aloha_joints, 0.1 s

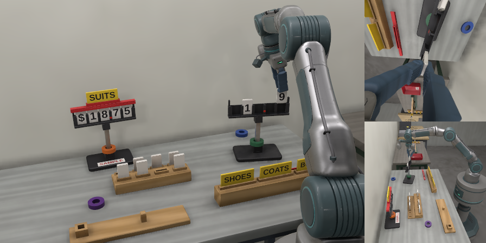R joints 29 42 59 -15 77 92, 602 -392 258, -9 -25 -96, 89 -46 4, 6. Torso joints 124. Base. Camera -397 604 747, 79 -46 -40, -52 -86 -4
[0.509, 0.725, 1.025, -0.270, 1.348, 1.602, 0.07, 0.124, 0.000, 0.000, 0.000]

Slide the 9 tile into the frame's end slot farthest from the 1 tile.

[0.509, 0.730, 1.051, -0.271, 1.317, 1.610, 0.00, 0.124, 0.000, 0.000, 0.000]
